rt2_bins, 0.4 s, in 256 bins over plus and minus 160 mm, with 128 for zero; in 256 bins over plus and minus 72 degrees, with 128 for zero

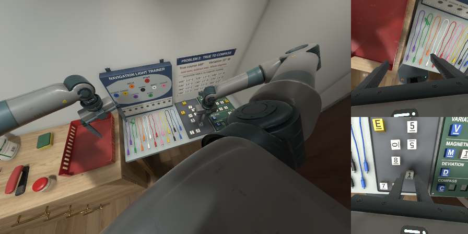R 322 -500 55, 0 0 -100, -50 -87 0, 33. L 559 -21 222, 0 0 -100, 0 -100 0, 128. Base. Camera 109 -52 749, 43 -39 -81, -67 -74 0

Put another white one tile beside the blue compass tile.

0 128 128 109 128 128 128 190 128 128 128 128 128 128 0 128 128 128
